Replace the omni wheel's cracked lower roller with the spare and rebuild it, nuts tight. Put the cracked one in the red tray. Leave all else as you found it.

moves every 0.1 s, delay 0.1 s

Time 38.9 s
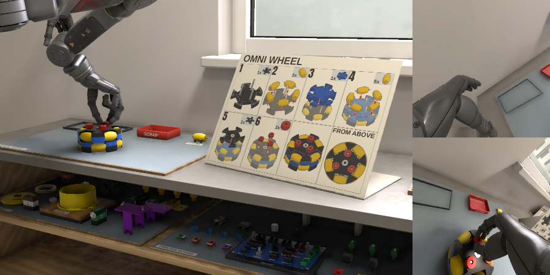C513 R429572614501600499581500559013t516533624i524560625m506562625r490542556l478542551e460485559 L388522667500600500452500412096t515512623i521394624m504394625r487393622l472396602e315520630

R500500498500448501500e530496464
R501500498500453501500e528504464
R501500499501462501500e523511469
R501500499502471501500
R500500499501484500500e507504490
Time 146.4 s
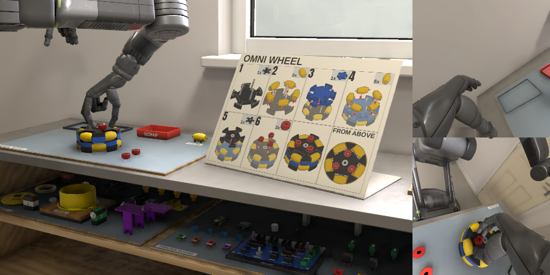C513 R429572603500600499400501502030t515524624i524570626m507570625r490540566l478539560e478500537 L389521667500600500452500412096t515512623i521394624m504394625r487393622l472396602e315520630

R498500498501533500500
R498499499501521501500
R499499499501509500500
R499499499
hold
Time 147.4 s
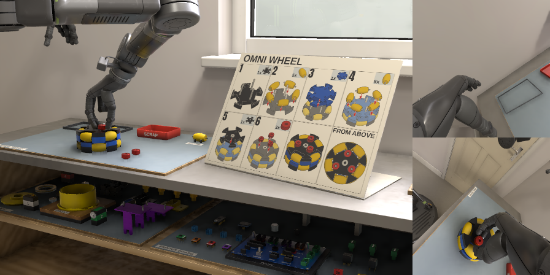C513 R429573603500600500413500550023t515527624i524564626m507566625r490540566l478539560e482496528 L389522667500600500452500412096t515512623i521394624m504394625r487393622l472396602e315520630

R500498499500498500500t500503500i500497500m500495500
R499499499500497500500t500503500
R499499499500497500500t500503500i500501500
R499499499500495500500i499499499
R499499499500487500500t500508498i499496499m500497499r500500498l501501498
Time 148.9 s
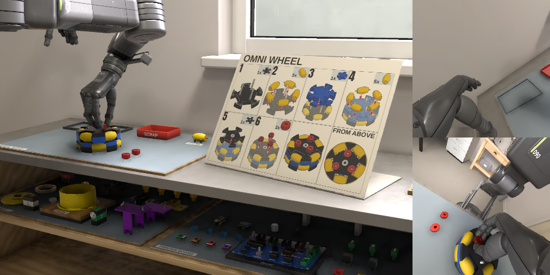C513 R429572603499600500451499413013t517532624i524561625m506560625r490541558l478540553e464503556 L389522667500600500452500412096t515512623i521394624m504394625r487393622l472396602e315520630

R499499499501444499500t498512496r500501499l500501499e478489519
R499499499500443499500
R499499499500444499500
R499499499501445499500t497511496i499493498r500501499l500501499
R499499499501445499500
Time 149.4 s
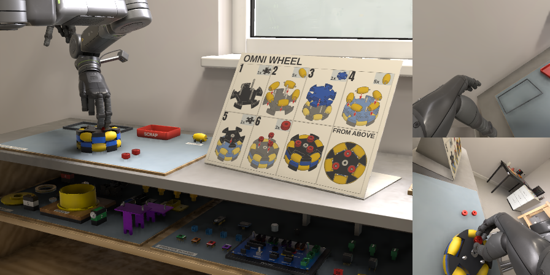C513 R429572603499600500548500412013t517533624i524561625m506560625r490542557l478541552e454498565 L388522667500600500452500412096t515512623i521394624m504394625r487393622l472396602e315520630

R499499499501444500500
R499499499500445500500
R500499499500445500500e511478490
R500499499501444500500
R500499498501444500500
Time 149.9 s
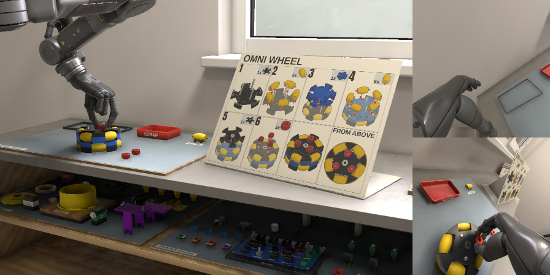C513 R429572603500600499600500493013t515532624i524560625m506560625r490543556l478542551e456489563 L388522667500600500452500412096t515512623i521394624m504394625r487393622l472396602e315520630

R500499498500445500500
R500499499500446501500
R500499498500445501500e529490464
R500499498500445501500e535505455
R500499498500445501500e538520447
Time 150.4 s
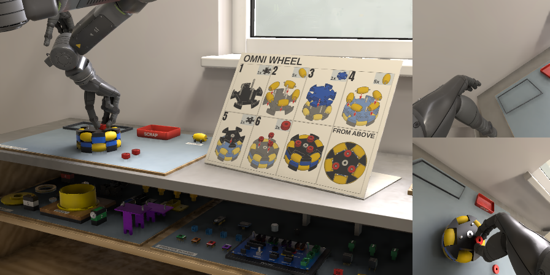C513 R429572603500600499559500581013t514532624i524560625m506560625r490543556l478542551e468480550 L388521667500600500452500412096t515512623i521394624m504394625r487393622l472396602e315520630

R500499498501449501500e533526448
R501499499501455501500e522518459
R500499499501463501500e512507474
R500499500501472501500
R500499500500485501500e501495496
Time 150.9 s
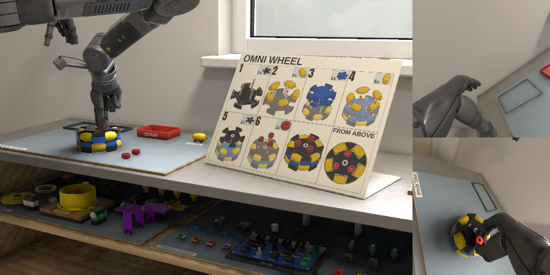C513 R429572603501600500481500598013t514532623i524560625m506560625r490543556l478542551e482488529 L389522667500600500452500412096t515512623i521394624m504394625r487393622l472396602e315520630

Rt500507499i499496499m501496499
Rt500508498
hold
Rt500506498i499497499m500497499
Rt500502500i500499500m500499500
R500500499500501500500t500499500i500501500m500501500
R500499499t500499500i500501500
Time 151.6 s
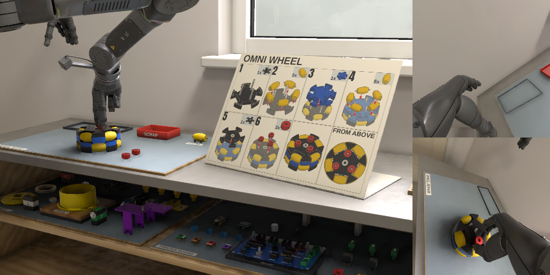C513 R429572603500600500473500596014t515531624i524560625m507560625r490543556l478542551e482487528 L389522667500600500452500412096t515512623i521394624m504394625r487393622l472396602e315520630

R500499499500502500500t499498500i500502500m500502500
R499499499500505500500t500498500i500502500m500503500
R499499499500508500500t500495500i500507500m500507500r500499501l500499501
R499498499500514500500t500495500i499507500m500507500r500497503l501497503
R499497499500522500500r500498506l501497504
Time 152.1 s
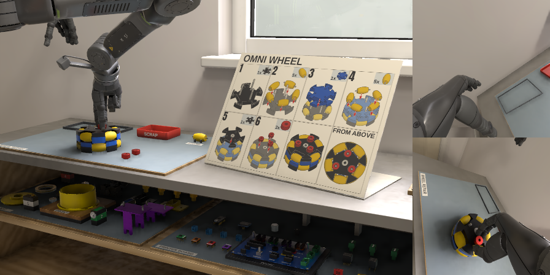C513 R429572603500600500480500598022t515527624i524564625m507565625r490542556l478542551e482489527 L389522667500600500452500412096t515512623i521394624m504394625r487393622l472396602e315520630

R499497499500532499500r500499504l501499505
R499498500500540499500r500500503l500500503
R498498500500547499500r500500502l501499503e485514534
R498498500500552499500r500500502l500500502
R498499500500555499500r500500502
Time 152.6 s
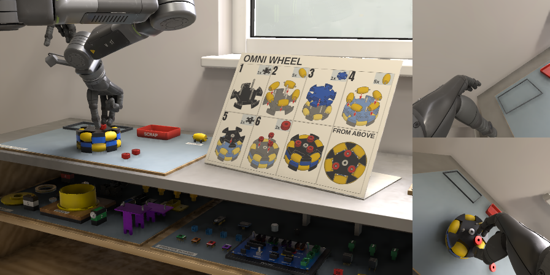C513 R429571603499600500541501591031t515524624i523570626m507570625r490540562l479539557e479496535 L389522667500600500452500412096t515512623i521394624m504394625r487393622l472396602e315520630

R499499500500555499500r500500502l500500502
R499499499500556499500r500500502e469503540
R499499499499556500500r500500502e466484540
R499499500499555500500e466472536
R499498500499556499500e469477529
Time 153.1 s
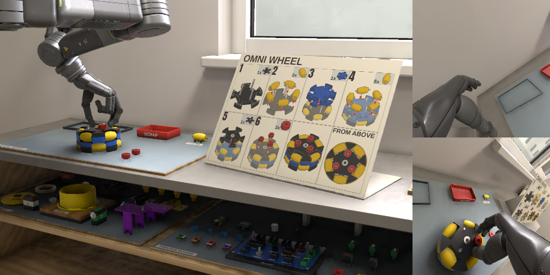C513 R429571603499600501599501515031t515524624i523570626m507570625r490540565l479539560e465499556 L389521667500600500452500412096t515512623i521394624m504394625r487393622l472396602e315520630

R500498500500555499500
R500498500500555500500e484501512
R501499499500555501500e489504509
R501498500500555500500
R501500499500555501500
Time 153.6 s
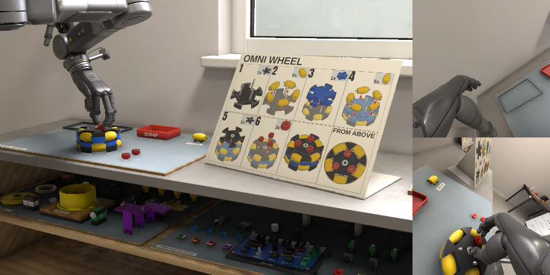C513 R428571603500600501565500424031t515524624i523570626m507570625r490540566l479539560e454495565 L388521667500600500452500412096t515512623i521394624m504394625r487393622l472396602e315520630

R501499499500555501500
R501500498500555500500
R501500498500554500500
R501500499501554500500e523505479
R501500499501555500500
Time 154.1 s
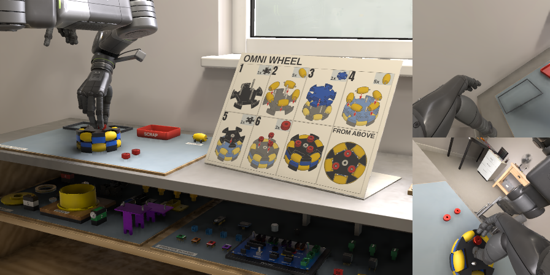C513 R429571603500600500470500405031t515524624i523570626m507570625r490540566l479539560e459502561 L388522667500600500452500412096t515512623i521394624m504394625r487393622l472396602e315520630

R501500498501554500500
R500500498500555501500
R500500498501555501500
R500500499501555500500
R500500498501551500500
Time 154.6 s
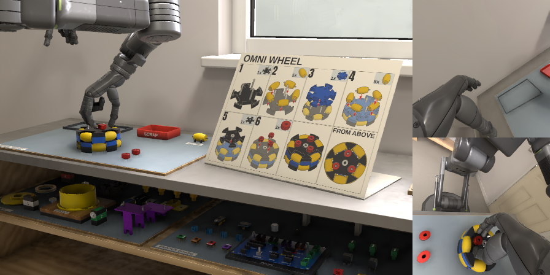C513 R429572603500600499404500473031t515524624i523570626m507570625r490540566l479539560e474503543 L389522667500600500452500412096t515512623i521394624m504394625r487393622l472396602e315520630

R499499499501545500500
R498499499501536500500
R498499499501527500500
R498499499501515500500
hold
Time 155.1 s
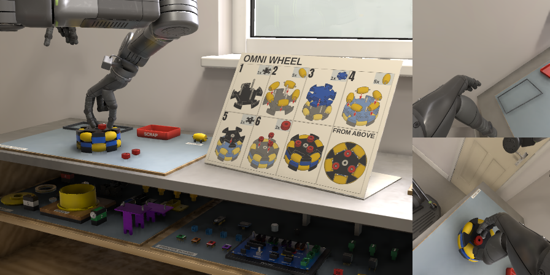C513 R429572603500600499411500546031t515524624i523570626m507570625r490540566l479539560e482499528 L389521667500600500452500412096t515512623i521394624m504394625r487393622l472396602e315520630

hold
hold
Rt500505500i500495500m500495500
R500499499500499500500
Ri500494500m500494500
R500499499500499500500t500504500i500495500m500495500
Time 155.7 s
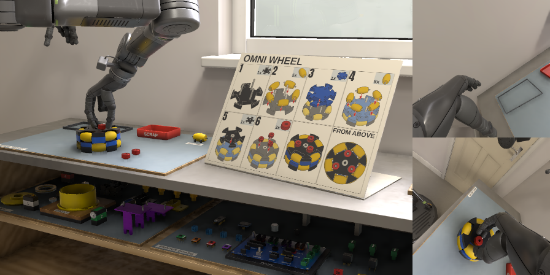C513 R429572603500600500413500550024t515527624i523566626m507566626r490540566l479539560e483498527 L389522667500600500452500412096t515512623i521394624m504394625r487393622l472396602e315520630

R499499499500498500500t500504500
R499499500500497500500t500504500
R500499500500497500500t501503499i500497499m499498499
R500499499500494500500t501508497i499495498m499495497r500500497l500501498
R499499499500487500500t501510497i499494498l501500497
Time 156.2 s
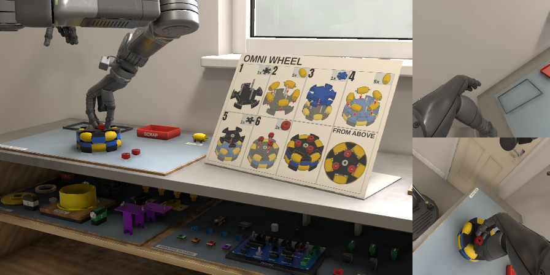C513 R429572603500600500412500547016t515531624i524562626m506562626r490540566l479539560e482499528 L389522667500600500452500412096t515512623i521394624m504394625r487393622l472396602e315520630

R500499499500478500500t500507498i499495498m500496498r500500497l501501497
R500499499500468500500t500507498i499494498m500496499r500500497l501501497
R500499500500460500500r500500497
R499499500500452500500t499507498r500500497l500500498
R499499500500447499500t499508498r500500497l500500498
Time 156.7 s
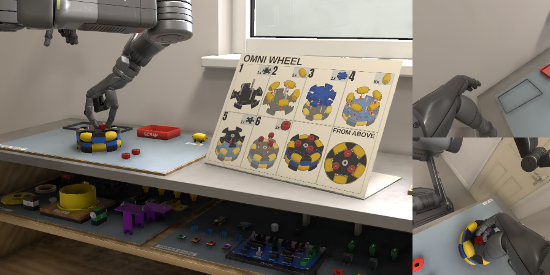C513 R429573603500600500400500503014t516532624i523561625m506561625r490540561l479540555e478503536 L389522667500600500452500412096t515512623i521394624m504394625r487393622l472396602e315520630

R499499500500445499500t499509497m500495498l500500498
R499499500500445500500t499511497i499493498r500501498l500501498
R499499500500445500500t499512497m500494498l500501498
R499499500500444499500r499501498
R499499500501444499500r499501499l500501499
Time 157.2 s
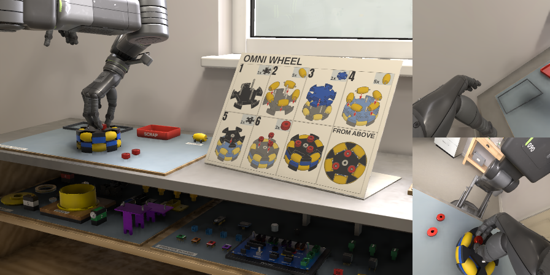C513 R429572603499600500442499419013t516532624i524561625m506560625r491541558l479541552e464505556 L389522667500600500452500412096t515512623i521394624m504394625r487393622l472396602e315520630

R499499499501445499500
R499499499500444499500
R499499499500445499500t498511496m500495498r500502499e488485510
R499499499501444499500
R499499499501444499500t498510497
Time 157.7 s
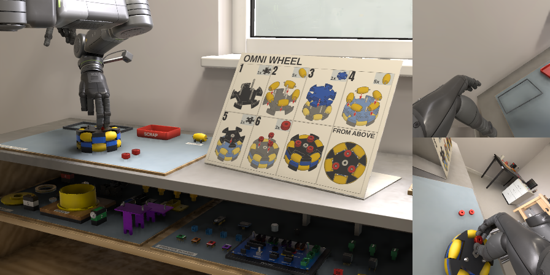C513 R429572603499600500538500407013t516532624i524561625m506560625r490542556l478542551e454500565 L389522667500600500452500412096t515512623i521394624m504394625r487393622l472396602e315520630

R499499499501444500500
R499499499500444500500t499511497
R499499499500445500500
R500499499501444500500
R500499499501444500500t499511496e519478481
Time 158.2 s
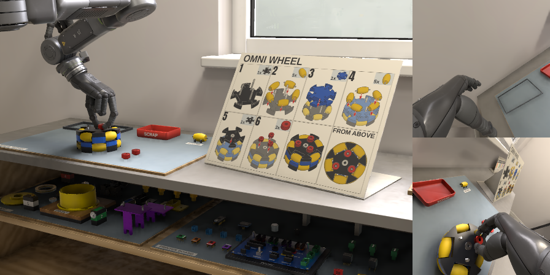C513 R429572603500600499599500483013t515533624i524561625m506560625r490543556l478542551e457491563 L388522667500600500452500412096t515512623i521394624m504394625r487393622l472396602e315520630

R500499499501445500500
R500499499500445500500
R500499498500445501500
R500499498500446501500e534504455
R500499498500445501500e536516448
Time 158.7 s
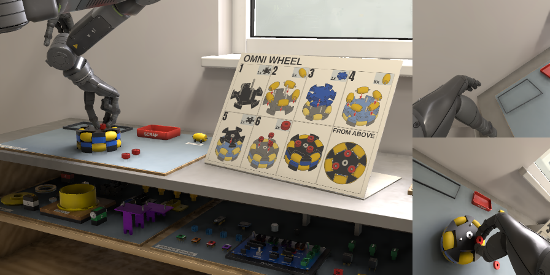C513 R429572603500600500566500575013t514532624i523560625m506560625r490543556l478542551e469481549 L388522667500600500452500412096t515512623i521394624m504394625r487393622l472396602e315520630

R500500498500449500500e531523450
R500499499501455500500e522518459
R500499499501464501500e512507474
R500499500500472501500e506500486
R500499500500485501500
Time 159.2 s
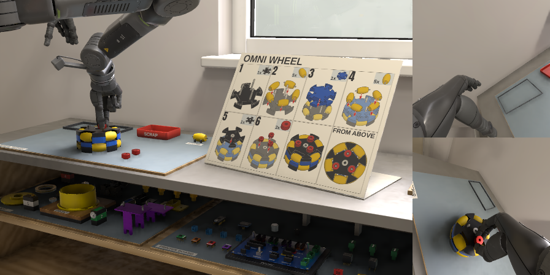C513 R429572603501600500486500599013t514532623i524560625m506560625r490543556l478542551e482488528 L389521667500600500452500412096t515512623i521394624m504394625r487393622l472396602e315520630

R500499500500495501500
hold
hold
R500499500500501500500t501509498i499495499m500496499
Rt500503499i500498499m500499499
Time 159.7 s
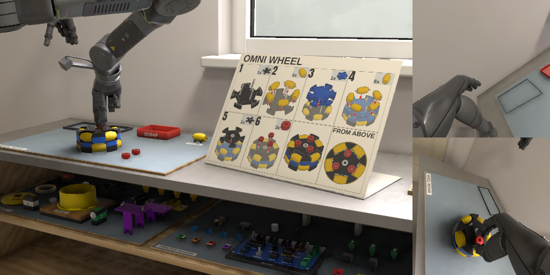C513 R429572603500600500473500596013t514532623i524560625m506560625r490543556l478542551e482488527 L389521667500600500452500412096t515512623i521394624m504394625r487393622l472396602e315520630

R500499500500502500500t500499500i500501500m500501500
R500499499500503500500i500502500m500502500
R500499499500504500500t500499500i500502500m500502500
R499499499500507500500t500498500i500502500m500503500
R499498499500514500500t500494500i500506500m500507500r500499501l500499501
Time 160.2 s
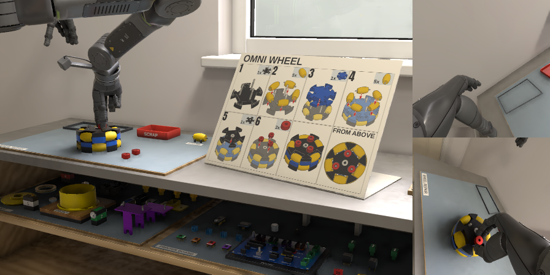C513 R429572603500600500478500598018t514530624i524563625m506562625r490543556l478542551e483489527 L389522667500600500452500412096t515512623i521394624m504394625r487393622l472396602e315520630

R499498499500522500500t500494500i500506500m500507500r500499502l500500503
R499498499500532500500t501496500i500505500r500498506l500499503
R499498499500541499500r500499504l501498506
R498498499500548499500r500497504e485514534
R498498500500552499500r500498503l500500503
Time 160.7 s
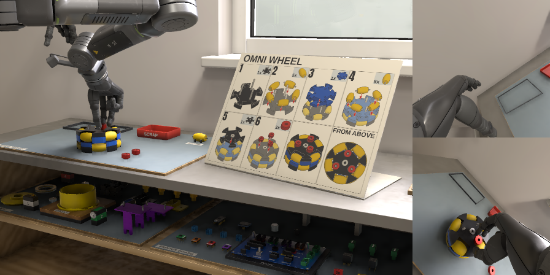C513 R429572602500600500533500595030t515524624i524569625m506570625r490541561l479540556e481496531 L389521667500600500452500412096t515512623i521394624m504394625r487393622l472396602e315520630

R498498500500554499500r500499503l500500502
R498499500500556500500
R498499499499555500500e468504541
R499500499498555500500r500501501e466484541
R499498500499555499500r500501501e466472537
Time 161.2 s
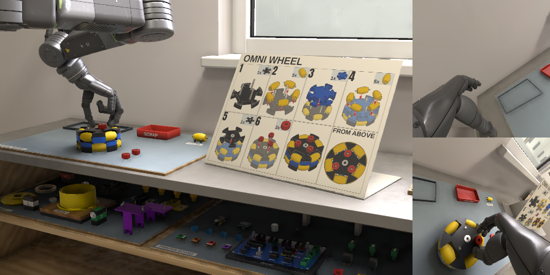C513 R429572603499600501597501525031t515524624i524569625m506570625r490539565l478539559e468503551 L389522667500600500452500412096t515512623i521394624m504394625r487393622l472396602e315520630

R499498500499556499500r500501501e470477529
R500498500499556499500e475488521
R500499500500555500500e483498513
R500499500500555500500
R501499499500555501500e496504503
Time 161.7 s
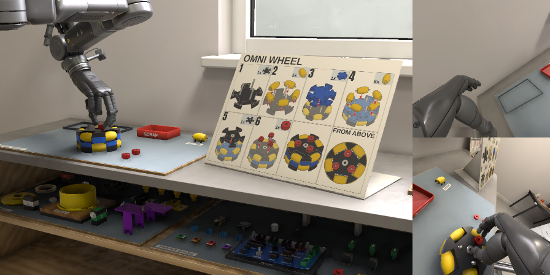C513 R429571603501600501572500431031t515524624i524569625m506570625r490540566l478539559e454495565 L388521667500600500452500412096t515512623i521394624m504394625r487393622l472396602e315520630

R501499499500554501500
R501498500501555500500
R501500498500555500500
R501500498500554500500e518507485
R501500499500554500500
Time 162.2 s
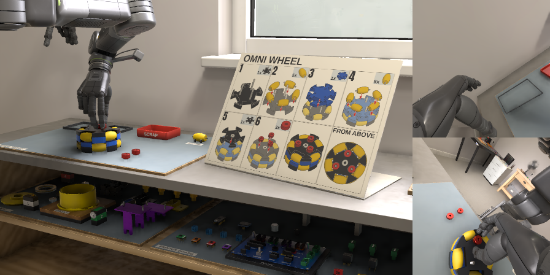C513 R429572603500600500480500402031t515524624i524569625m506570625r490540566l478539559e457500563 L388522667500600500452500412096t515512623i521394624m504394625r487393622l472396602e315520630

R501499499501555500500
R501500498501555501500
R501500498501554501500
R500500498501554500500
R500500498501554500500
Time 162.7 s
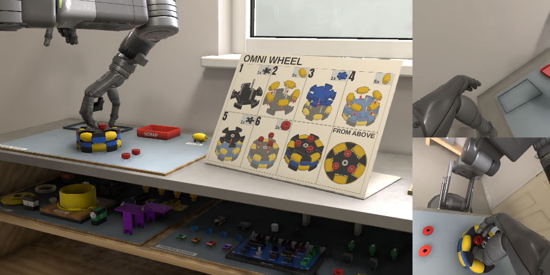C513 R429572603500600500407500464031t515524624i524569625m506570625r490540566l478539559e471501548 L389521667500600500452500412096t515512623i521394624m504394625r487393622l472396602e315520630

R500500498501551500500
R499500499501545500500
R498499499501536500500
R498499499501527501500
R498499499501515501500
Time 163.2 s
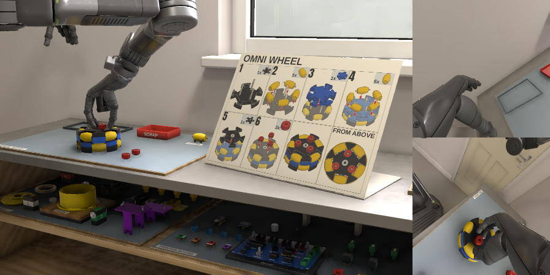C513 R429572603500600500410500543031t515524624i524569625m506570625r490540566l478539559e481497530 L389521667500600500452500412096t515512623i521394624m504394625r487393622l472396602e315520630

hold
hold
hold
Rt500504500i500496500m500496500
Rt500509500
R500499499500499499500i500496500m500495500
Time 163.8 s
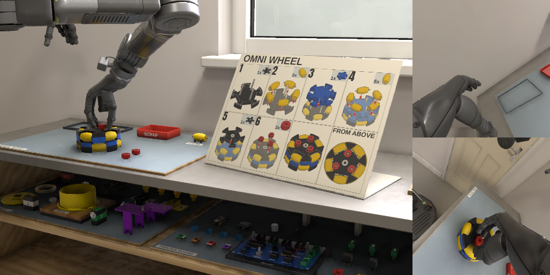C513 R429573603499600500413499550027t515526624i524567625m506568625r490540566l478539559e482496528 L389522667500600500452500412096t515512623i521394624m504394625r487393622l472396602e315520630

Rt500503500i500496500m500495500
R499498500500498500500t500497500i500496500m501495500
R499498500500497500500t500501500i499500500m501500500
R499499500500496500500t501507499i499498499m500498499r500500499l500500499
R499499499500494500500t501513497i499495499m499496498r500500497l501500497
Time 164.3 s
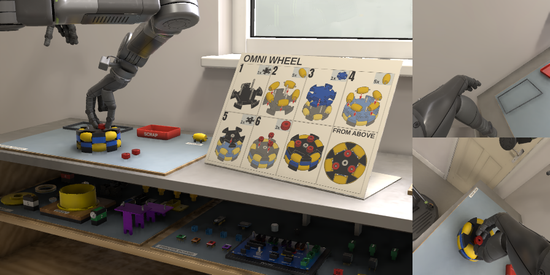C513 R429572603500600500412500547018t515530624i523563625m507563625r490540566l478539559e482496529 L389522667500600500452500412096t515512623i521394624m504394625r487393622l472396602e315520630

R499499499500488500500t501514496i500494498m499495498
R499498499500479500500i499494498m500495498r500500497l501501497
R499499500500468500500i499494498r500500497
R499499500500459500500m500495498l500500498
R499499500500452500500r500500497l500500498
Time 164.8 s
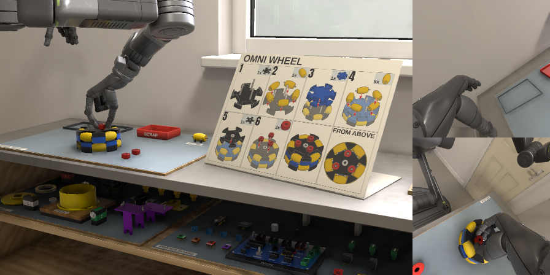C513 R429573603500600500401500511013t516533624i523562625m506561624r490540561l479540555e480500533 L389522667500600500452500412096t515512623i521394624m504394625r487393622l472396602e315520630

R499498500500447500500l500500498
R499498500500445499500r500501497l500501498
R499499499500445499500
R499499499500445499500
R499499499500444499500t500512496r499501499l500501499
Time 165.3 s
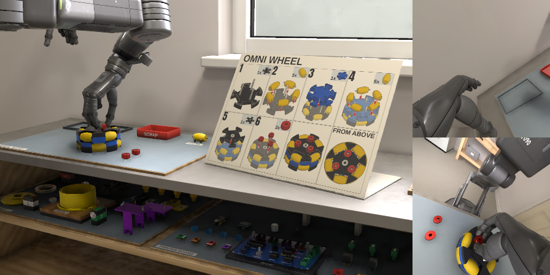C513 R429572603499600501434500425013t516533624i523562625m506561624r490541557l479541552e467503553 L389522667500600500452500412096t515512623i521394624m504394625r487393622l472396602e315520630

R499499499500444499500
R499499499500445499500
R499498499500445498500t499512496r500501499l500500499e482487515
R499499499500445498500
R500499499500444499500
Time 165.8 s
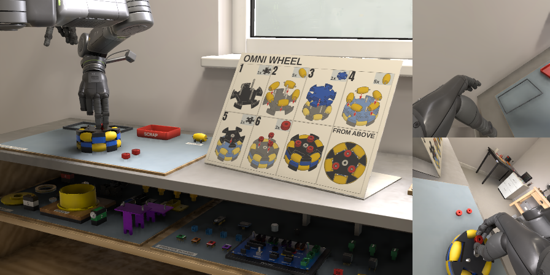C513 R429572603500600500529500404013t516533624i523562625m506561624r490542556l478542551e455499564 L389522667500600500452500412096t515512623i521394624m504394625r487393622l472396602e315520630

R500499499500445500500
R500499499501444500500
R500499499501444499500
R500499499501444499500e511477490
R501499499500445500500
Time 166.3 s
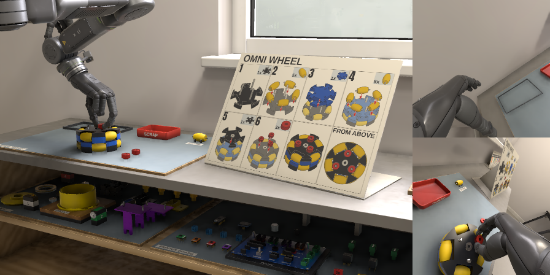C513 R428572603500600500596500474013t515534623i523562625m506561624r490542556l478542551e455491564 L388522667500600500452500412096t515512623i521394624m504394625r487393622l472396602e315520630

R501499499500445500500
R501499499500446500500
R501499498500445500500
R500499498500445501500e531491463
R500499499500445501500e537508453
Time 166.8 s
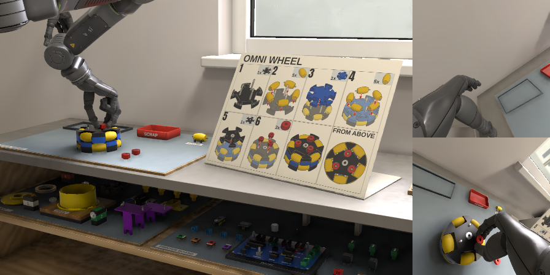C513 R429572603500600499573500568013t514533623i523561625m506561624r490542556l478542551e465481554 L388522667500600500452500412096t515512623i521394624m504394625r487393622l472396602e315520630

R501499499501446501500e539519446
R501499499501450501500e531522450
R501500499501454500500e521518460
R501499500501463500500e511507475
R500499501501473501500e504497489
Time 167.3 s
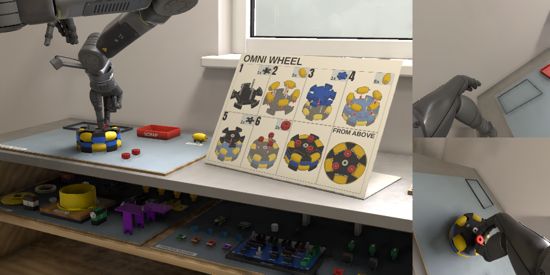C513 R429572602501600500491500600013t514533623i523561625m506561624r490542556l478542551e481488530 L389521667500600500452500412096t515512623i521394624m504394625r487393622l472396602e315520630

R500498501500485501500
R500497501t503512497r500501500
R500496500
R500494500
R499492500
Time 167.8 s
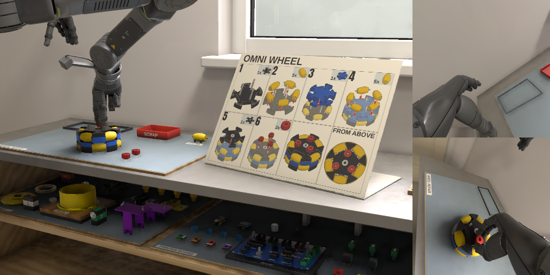C513 R429571603500600500472500596013t515533624i523561625m506561624r490543556l478542551e482486528 L389522667500600500452500412096t515512623i521394624m504394625r487393622l472396602e315520630

R499490500
R499490499
R500490499
R499492499
R499493500
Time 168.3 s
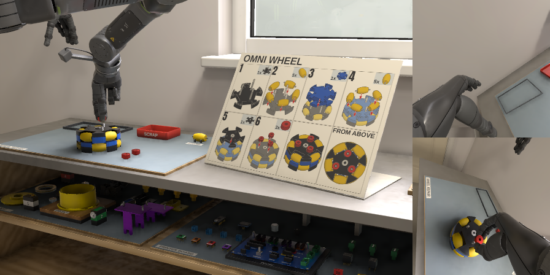C513 R429567603500600500473500596013t515533624i524562625m506561624r490543556l478542551e482482527 L389521667500600500452500412096t515512623i521394624m504394625r487393622l472396602e315520630

R499495499
hold
R500499499
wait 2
Rt500512496i499493498
hold
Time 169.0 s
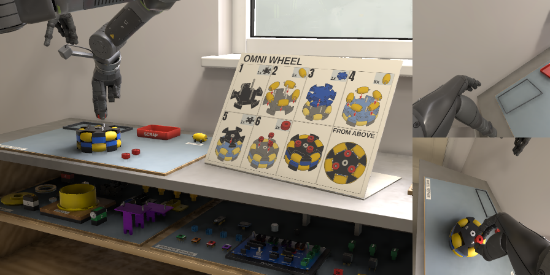C513 R429566603500600500473500596013t515533624i524562625m506561624r490543556l478542551e482481526 L389522667500600500452500412096t515512623i521394624m504394625r487393622l472396602e315520630

hold
R502499499500506500500
R507499499500513500500
R513499497500524500500
R519499496500534500500
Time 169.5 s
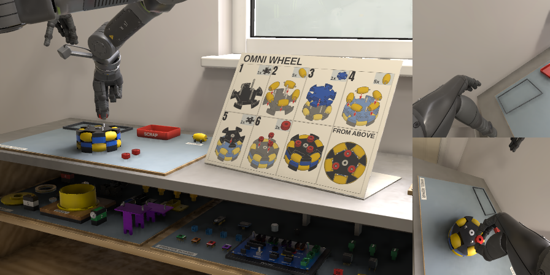C513 R430566603500600500481500598013t514533624i524561625m506561625r490543556l478542551e482483525 L389522667500600500452500412096t515512623i521394624m504394625r487393622l472396602e315520630

R522499496500541500500
R524499497500544499500
R524499497500546499500e496506515
R524499496500545499500e493504519
R524499496500545499500e492503521
